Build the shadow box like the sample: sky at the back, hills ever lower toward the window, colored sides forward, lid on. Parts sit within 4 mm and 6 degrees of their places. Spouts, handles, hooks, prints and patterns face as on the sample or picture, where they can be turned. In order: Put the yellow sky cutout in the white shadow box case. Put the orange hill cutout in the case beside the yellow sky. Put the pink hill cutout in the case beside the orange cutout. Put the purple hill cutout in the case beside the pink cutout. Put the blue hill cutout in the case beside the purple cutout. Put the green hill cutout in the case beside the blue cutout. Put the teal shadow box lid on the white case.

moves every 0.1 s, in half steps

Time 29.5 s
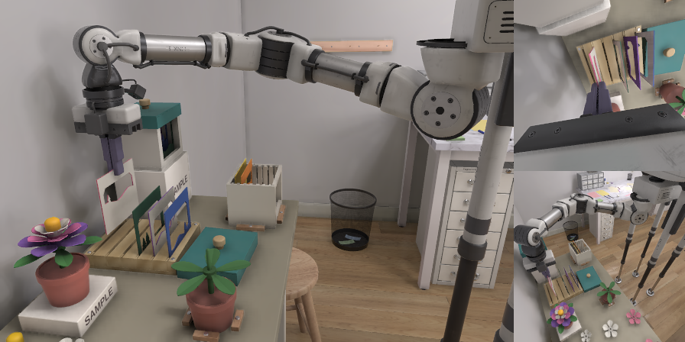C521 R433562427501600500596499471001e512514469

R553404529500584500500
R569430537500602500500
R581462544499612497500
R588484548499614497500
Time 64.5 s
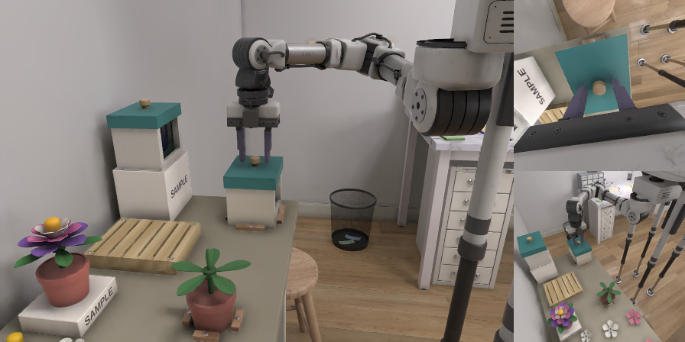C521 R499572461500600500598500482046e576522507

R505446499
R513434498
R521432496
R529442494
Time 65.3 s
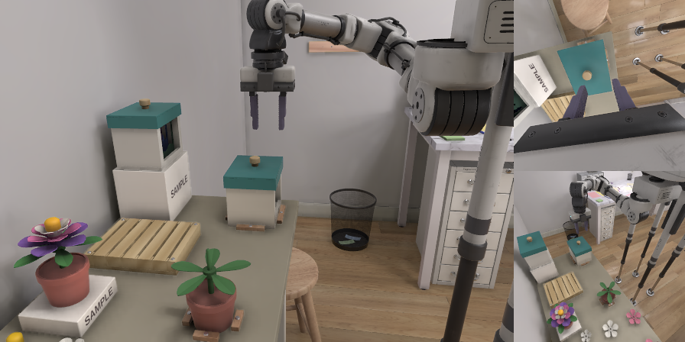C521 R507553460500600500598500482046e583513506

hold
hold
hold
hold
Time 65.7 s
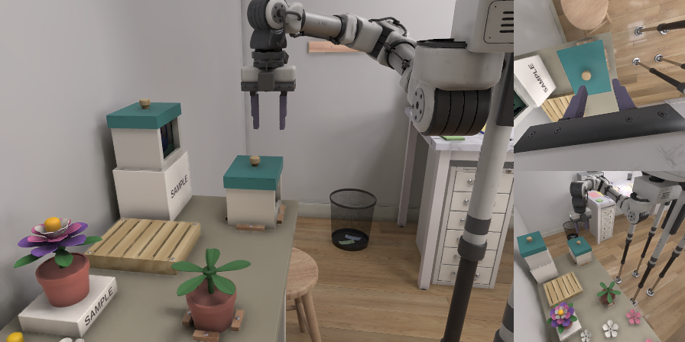C521 R507553459500600500598500482046e583513506

hold
hold
hold
hold
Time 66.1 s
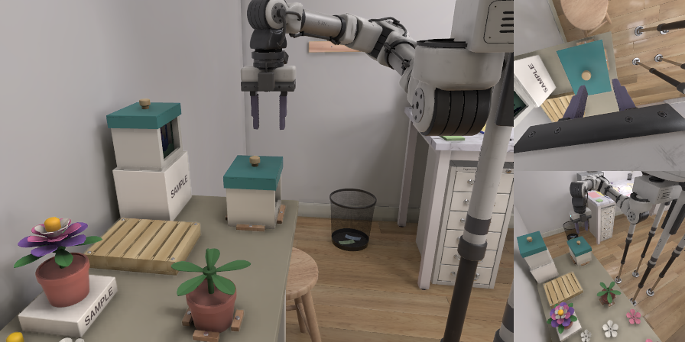C521 R507553459500600500598500482046e583513506

done
